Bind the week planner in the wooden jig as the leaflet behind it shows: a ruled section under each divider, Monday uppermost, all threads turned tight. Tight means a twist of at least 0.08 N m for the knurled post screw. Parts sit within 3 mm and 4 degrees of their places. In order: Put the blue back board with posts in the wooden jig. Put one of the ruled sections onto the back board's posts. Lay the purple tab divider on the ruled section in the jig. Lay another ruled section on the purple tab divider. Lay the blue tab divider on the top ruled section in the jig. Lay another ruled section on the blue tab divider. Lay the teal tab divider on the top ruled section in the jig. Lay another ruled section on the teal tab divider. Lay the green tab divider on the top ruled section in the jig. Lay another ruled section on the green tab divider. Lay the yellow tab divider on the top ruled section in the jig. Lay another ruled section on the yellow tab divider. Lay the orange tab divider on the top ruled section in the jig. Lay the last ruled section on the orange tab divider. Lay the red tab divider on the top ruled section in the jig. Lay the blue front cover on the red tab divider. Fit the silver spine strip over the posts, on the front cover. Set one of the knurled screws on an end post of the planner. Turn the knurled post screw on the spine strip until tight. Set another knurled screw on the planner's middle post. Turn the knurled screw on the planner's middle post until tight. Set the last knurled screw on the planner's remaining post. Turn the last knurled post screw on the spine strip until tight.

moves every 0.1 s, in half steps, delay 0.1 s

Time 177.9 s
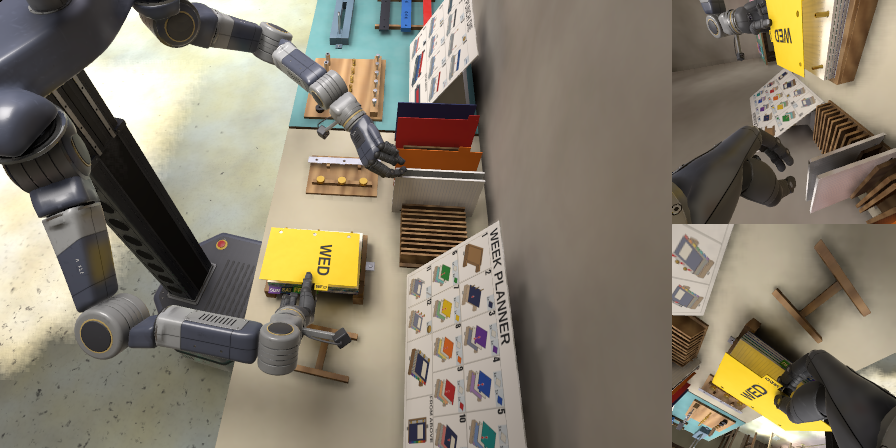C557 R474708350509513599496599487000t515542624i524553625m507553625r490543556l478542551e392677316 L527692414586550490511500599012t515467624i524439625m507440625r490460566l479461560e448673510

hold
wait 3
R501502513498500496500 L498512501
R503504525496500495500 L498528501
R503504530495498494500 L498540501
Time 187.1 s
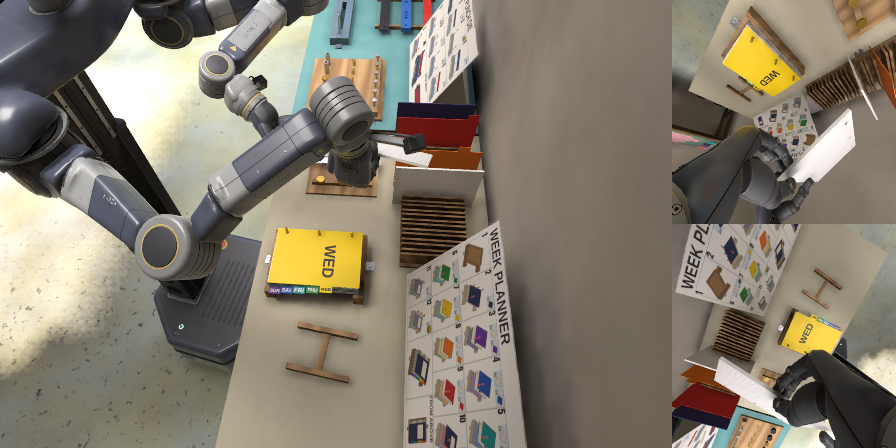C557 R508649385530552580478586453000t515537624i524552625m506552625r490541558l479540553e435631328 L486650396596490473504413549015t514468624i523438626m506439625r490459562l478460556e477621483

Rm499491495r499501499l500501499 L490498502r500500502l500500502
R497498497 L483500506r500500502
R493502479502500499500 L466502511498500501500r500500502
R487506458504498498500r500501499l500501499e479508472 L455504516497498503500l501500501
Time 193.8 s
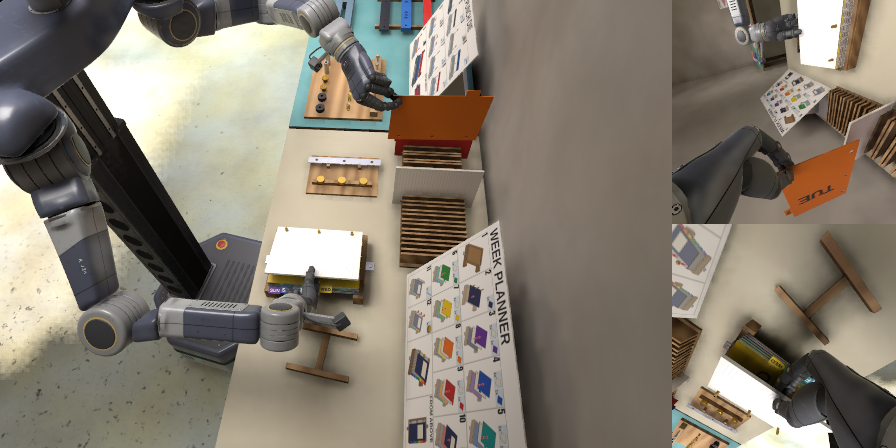C557 R475714356511526596497597474003t515535624i524554625m506554625r490543556l478542551e391679318 L523657429588546491517485597000t516458624i523447625m509448625r489458556l478458551e450653523

R497500495464500503500t500497500 L456490463526512490500
R496502486470500503500t500499500i500502500 L456490463526512490500e536456479
R495504480478500504500t500498500i500506500m500505500r500499501l500499501 L456490463525512488500e537452474
R495504469487500501500t500492500i501513499m500511500r500500503 L456492463525512488500i498511495m496515491r500499500
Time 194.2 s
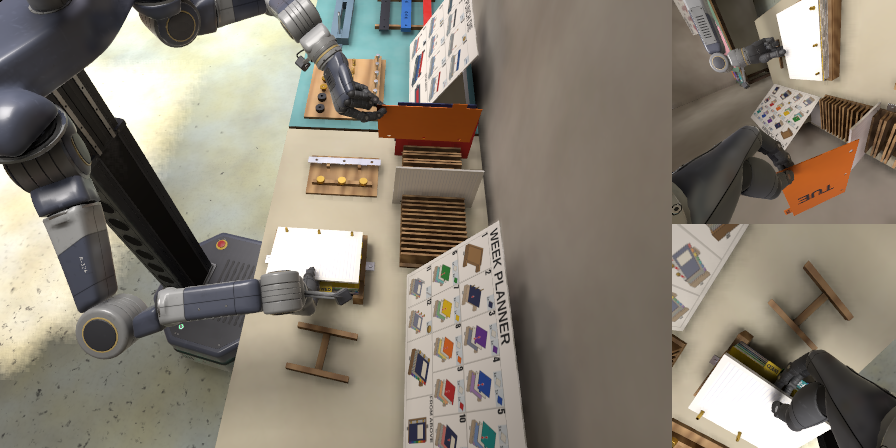C557 R475715354510550586494586450011t515532624i524558625m506558626r490543556l478542551e393675315 L514655421591541492524465590000t516458624i523447625m509448625r489458556l478458551e458644519

R495496465t500493500i500510500r500499504l501498505 L456492463526512490500
R499468465500502500500r500497505l501499504e501478484 L458490462524512491500
R506438475502506499500r500498506e508468479 L458490462524512491500m498514492
R514414496502512499500i499500500l500500502e518466483 L457492465526512490500
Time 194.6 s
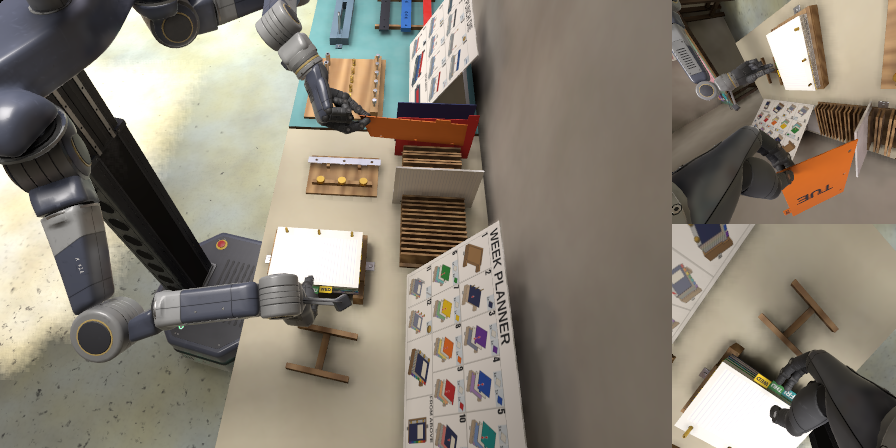C557 R475713347510555583493584445029t515525624i525569625m506569626r490541560l478540555e393672313 L505654413593536491528446579000t515458624i523447625m506448625r490457556l478458551e466634511

R519400513503516501500r500501503e529466487 L457492465526512490500
R524396524502516499500r500500502l500500502e540462491 L457492465525510488500
R527398530502516499500e543458493 L457492465525510488500
R528398533502518499500l500500502e547454496 L457490465524512491500
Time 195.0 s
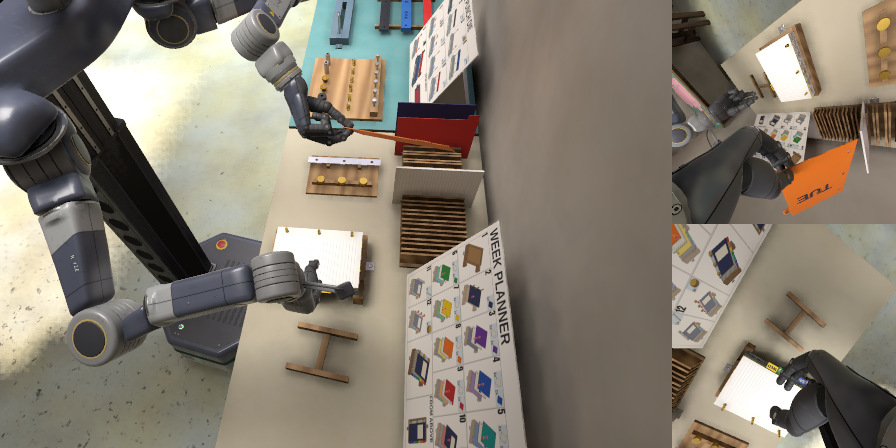C557 R479693348519554582488584447029t515525624i524569625m506569626r490541565l478540557e398665309 L496652405595530489530429564000t515458624i523447625m507448625r490457556l478458551e473624498

R529398535502518499500e551452501 L458492466524512491500
R530400537502518499500l501500501e551452505 L465492472522510490500
R533402538504518498500e549434502 L473492479516508492500
R533404542504516498500e547422502 L484496490509504496500
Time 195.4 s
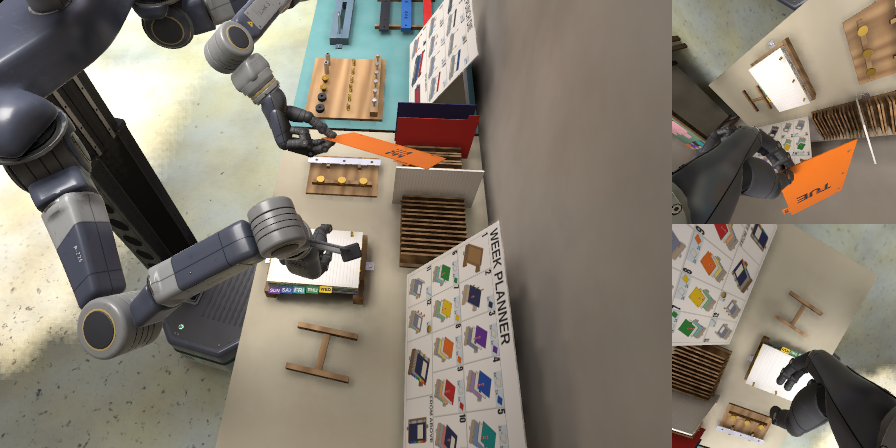C557 R487671355531553579481585450029t515525624i524569625m506569626r490540566l478540559e409654309 L488650397596525486529417548000t515458624i523447625m507448625r490457556l478458551e476615484

R533406544502516499500e550424512 L492498497
R536410550502516499500
R538418553502516499500
R531440548502512499500
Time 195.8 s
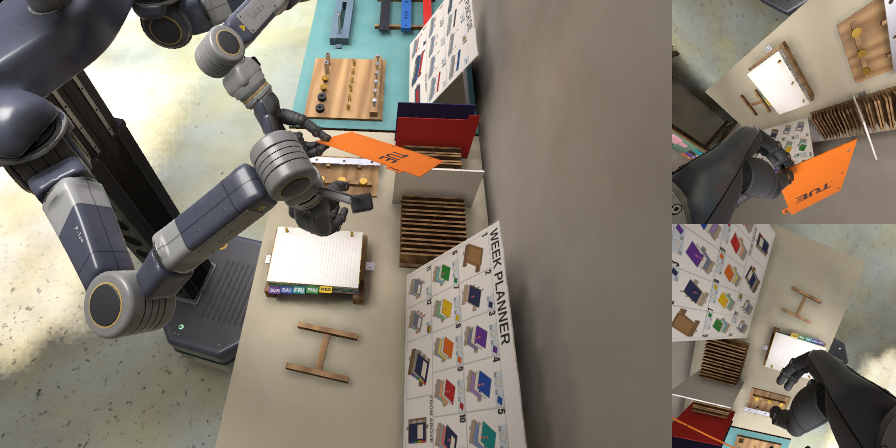C557 R495651364540552575475585454029t515525624i524569625m506569626r490540566l479540559e419638312 L486649395596524485528415544000t515458624i523447625m507448625r490457556l478458551e476613480

R520464535
R509484516
R500494504
Lt502475488
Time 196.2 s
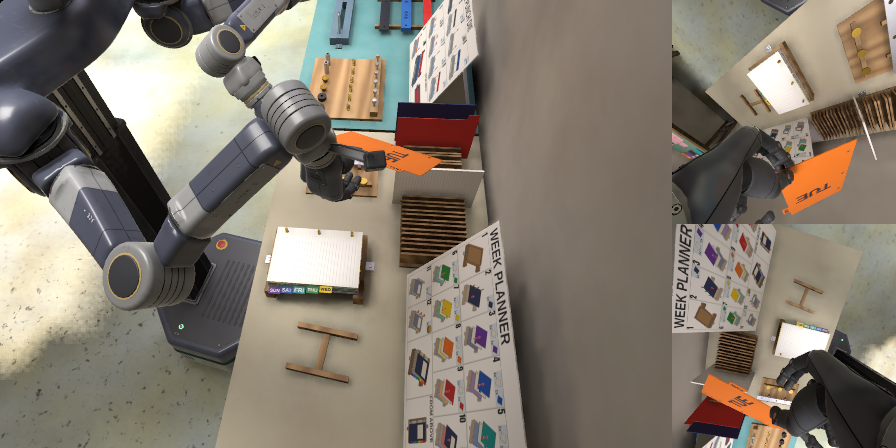C557 R501642372544552573473586456029t515525624i524569625m506569626r490540566l479540559e426632317 L486649395596524485528415544000t515458624i523447625m507448625r490457556l478458551e476613480

hold
hold
hold
hold
R503502507498500496500
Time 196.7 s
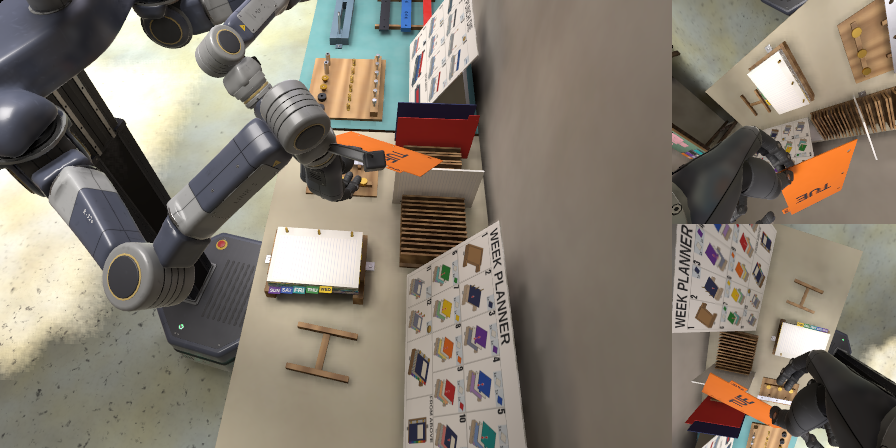C557 R500642371544551573473586456029t515525624i524569625m506569626r490540566l479540559e426632317 L486649395596524485528415544000t515458624i523447625m507448625r490457556l478458551e476613480

R508504518497500495500t500504500i500496500m500495500
R515508528495498494500t500505500m500494500
R520514535495498494500t500505500i500496500m500494500
R518516534497498495500t500504500i500495500e514502516
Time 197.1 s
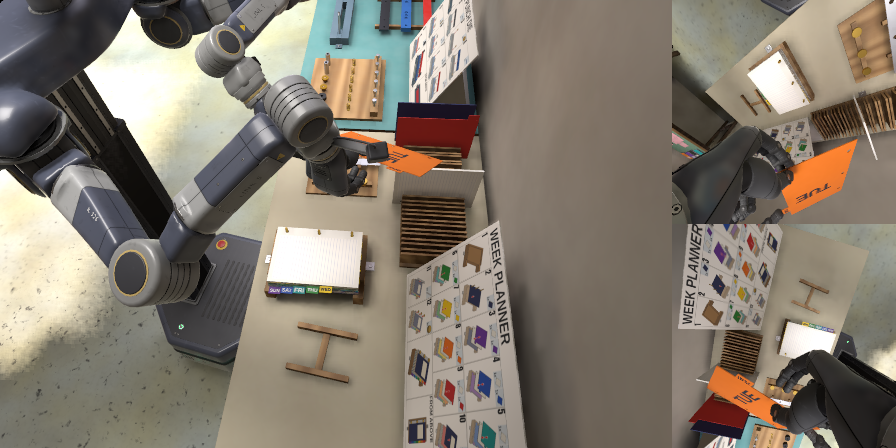C557 R503644375546552572477586454021t515529624i524566625m506564626r490540566l479540559e428632319 L486649395596524485528415544000t515458624i523447625m507448625r490457556l478458551e476613480

R514516526t500502499i500499500m500498499e509500511
R508510516t501509498i499496499m500495498r500500498l500500499
R502504508t500504500i500495500m500495500r500500501l500499500
R500500504t500502501i500496501r500500501
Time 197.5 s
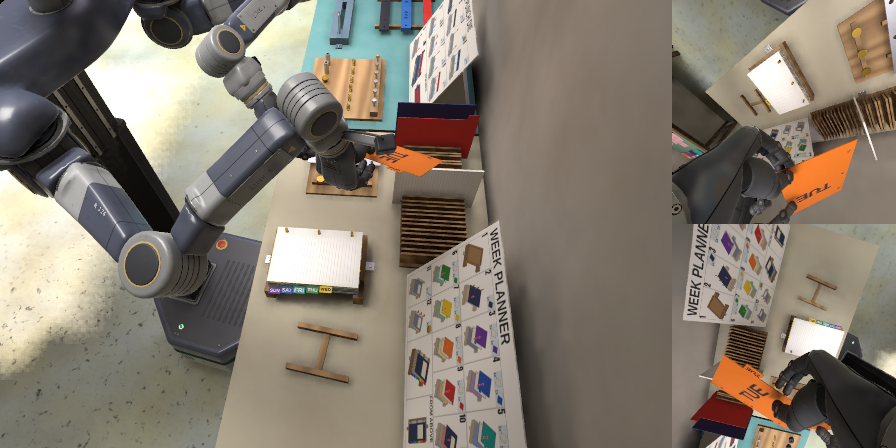C557 R506647380546551572478586453011t516535623i523562625m506559624r490540565l479540559e430632322 L486650395596524485528415544000t515458624i523447625m507448625r490457556l478458551e476613480

Rt499501501i501497501m500497501r500500501
Rt500503500i500495500m500495500
Rt500504500i500493499m500495500
Rt500504500i500493500m500495500
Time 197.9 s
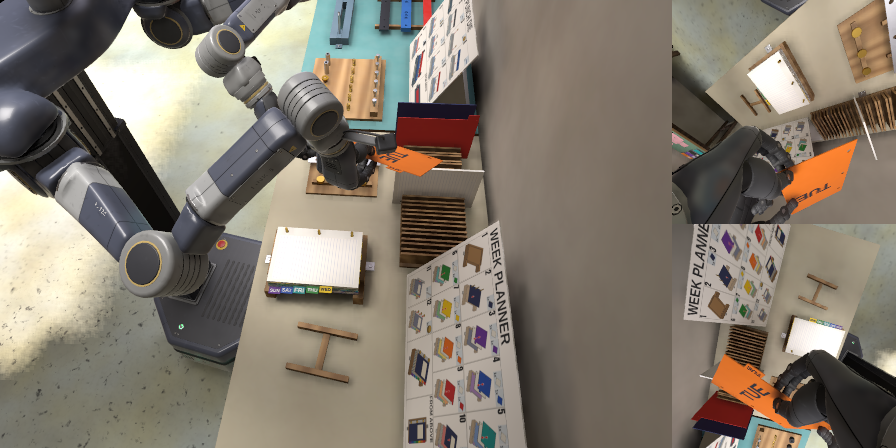C557 R507647381546551572479586453003t515537624i524556626m506554625r490540566l479539559e431632322 L486649395596524485528415544000t515458624i523447625m507448625r490457556l478458551e476613480

Rt500504500
Rt500505498i499498498m500497498
Rt501513495i498495497m499494496r500500497l500501498 Lt501481492i499508497m499511494
Rt502520491i498492495m499491494l501500497 L494498501t500493498i500503499m499504498
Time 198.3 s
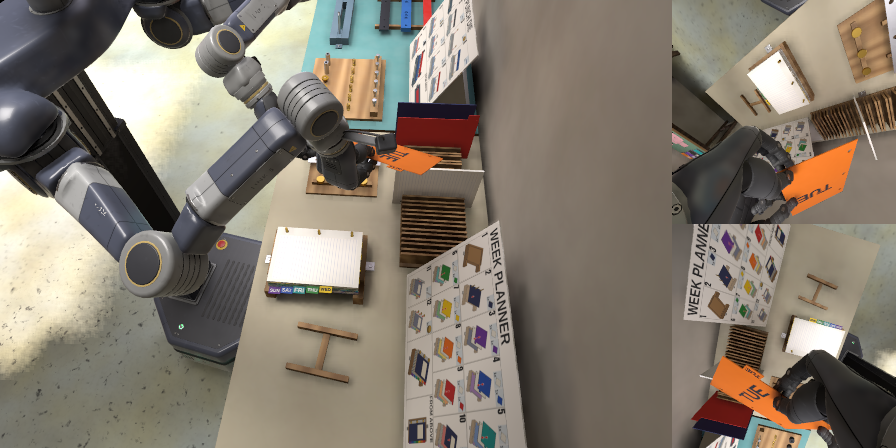C557 R507647381546551572479586453000t515539624i524552626m506552626r490540566l479539559e431632322 L486649395596524485528415544000t515458624i523447625m507448625r490457556l478458551e476613480

Ri498492496r500500497l501501497 L490498502t500501500i500499500m499499500
R496500495i498491496m499490495r500500497l501501498 L478494504t500502500i500498500m500498500
R494500483r500500497l500500498 L464490508t500502500i500497500m500497500
R487506458502498499500r500500497l500500498 L464488512496498502500t500503500i499496500m500496500
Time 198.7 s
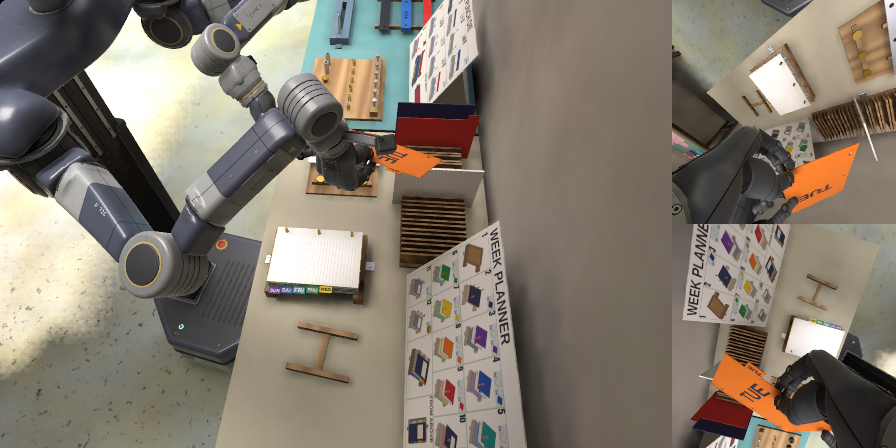C557 R506647380546551572479586453000t515541623i524552625m506552625r490540562l479540556e430633322 L483649396596524485528415544000t515461624i524445625m507446626r490457556l478458551e476612479

R478514433504494498500r500500497l500500498 L474488516489494505500t500506500i500494500m500493500r500502503l500502504
R469528418506490499500 L506496522482490508500m500494500r500501503l500501503
R460540413511488499500r500501497l500501498e440544455 L538504525474488510500t500504500r500502506l501502506
R454554420513484499500e433554460 L555512528468486512500l501500503
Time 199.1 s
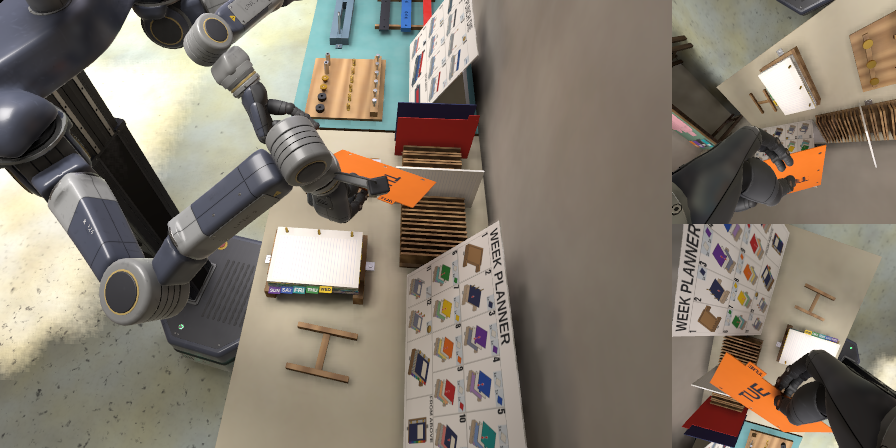C557 R501652365542548577481588455000t515540623i524552625m505552625r490540559l479540553e423638315 L481648400595527488529421554012t515466624i524439625m507439625r490458559l478460554e476614482

R450564430514482498500e431562470 L560516530468486512500t501500500m500501500l500500503
R446572441516480497500r499501499l500501499 L560520530468486512500r500500502l500500502
R444578449516478497500 L560524530468486512500r500500502
R444586460516478497500 L560530530467486511500r500500502e466568564
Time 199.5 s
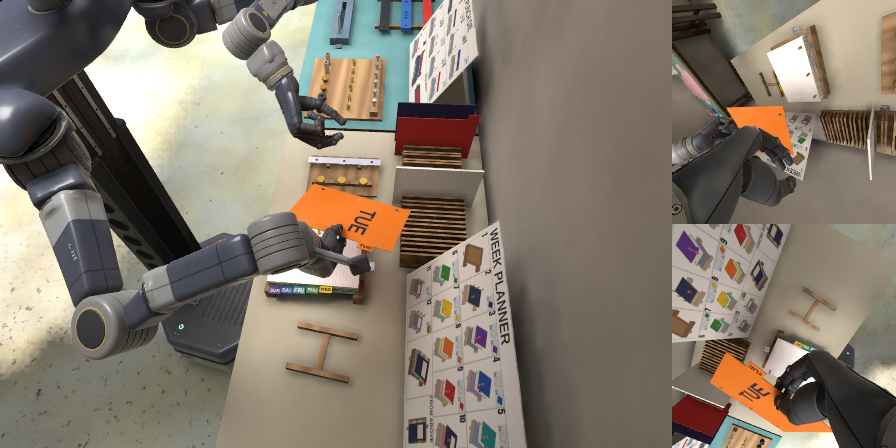C557 R490666350532538587489593464000t515540623i524552625m505551625r490541557l478541551e408651308 L495652406594534491529440574013t515467624i524439625m507439626r490459563l478460558e473627499

R447590471517478499500r500502499 L560534530467486511500r500500502l501500501
R451594485515478500500e458554513 L560538530466486513500t499500500
R457598498514480498500e464548517 L560542530466486513500
R468596512510486498500 L560550530468484512500
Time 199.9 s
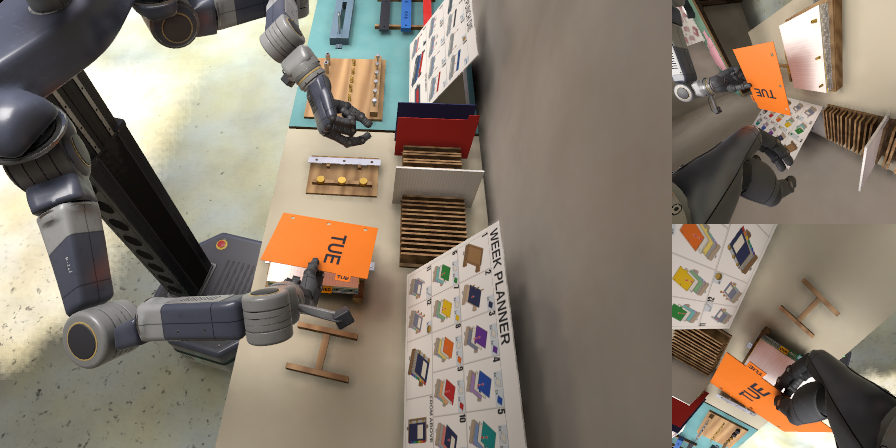C557 R479686345518526595496597475000t515540623i524552625m505551625r490543556l478542551e396665309 L508660412591541492525463589013t515467624i524439625m507439625r490459566l479461559e464642511

R478590523508490498500 L560558530468484512500
R486572526 L557568529468486512500
R495552522500496500500 L555576528472488511500
R498528514 L543584522476490509500
